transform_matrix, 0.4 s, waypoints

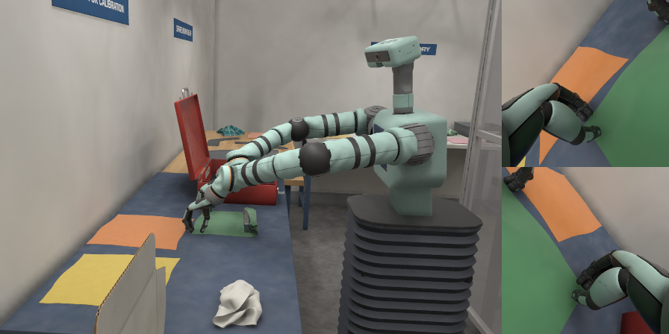R 680 -5 12, 4 1 -100, 99 16 4, 9, tips 13 29 104, 18 51 105, 4 51 105. L 683 194 13, 3 0 -100, -99 12 -4, 19, tips 13 -24 105, 17 -55 105, 3 -55 105. Base. Camera 457 1514 528, 5 -97 -23, -100 -6 4
right matrix: -0.165 0.986 0.040 0.680 0.986 0.165 0.009 -0.005 0.003 0.041 -0.999 0.012; gripper: 0.009; thumb: 0.013 0.029 0.104; index: 0.018 0.051 0.105; middle: 0.004 0.051 0.105
left matrix: -0.120 -0.992 0.035 0.683 -0.993 0.120 -0.004 0.194 0.000 -0.035 -0.999 0.013; gripper: 0.019; thumb: 0.013 -0.024 0.105; index: 0.017 -0.055 0.105; middle: 0.003 -0.055 0.105
base: 0.000 0.000 0.000

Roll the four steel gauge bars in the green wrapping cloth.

right matrix: -0.164 0.986 0.040 0.679 0.986 0.164 0.009 -0.005 0.002 0.040 -0.999 0.010; gripper: 0.013; thumb: 0.012 0.027 0.104; index: 0.018 0.052 0.105; middle: 0.004 0.052 0.105
left matrix: -0.120 -0.992 0.035 0.681 -0.993 0.120 -0.004 0.194 -0.001 -0.036 -0.999 0.011; gripper: 0.013; thumb: 0.013 -0.027 0.104; index: 0.017 -0.052 0.105; middle: 0.003 -0.054 0.105
